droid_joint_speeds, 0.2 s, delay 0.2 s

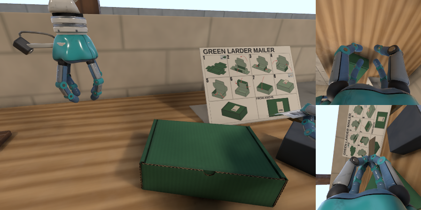R joints 24 51 -56 132 148 81 109, 465 -253 933, 97 -11 -21, -14 46 -88, 0, tips 0 -6 123, 6 0 123, 0 7 123, -6 0 123. L joints 83 56 -79 98 93 -82 -48, 481 224 947, 0 0 -100, 29 96 0, 39, tips 0 27 123, 27 0 123, 0 -26 123, -26 0 123. Torso joints 449. Base. Head 7 25. Camera 168 12 1075, 90 12 -42, 13 -99 0

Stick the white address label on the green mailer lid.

[-0.13, -1.18, 0.39, -0.41, -0.16, 0.00, -0.66, 1.00, 0.000, 0.000, 0.000, 0.000, 0.000, 0.000, 0.000, 0.000, 0.000, 0.000, 0.000, 0.000, 0.08, -0.42, -0.03, -0.31, -0.07, 0.00, -0.23, 0.68, 0.000, 0.000, 0.000, 0.000, 0.000, 0.000, 0.000, 0.000, 0.000, 0.000, 0.000, 0.000, 0.005, 0.000, 0.000, 0.00, 0.00, 0.00]
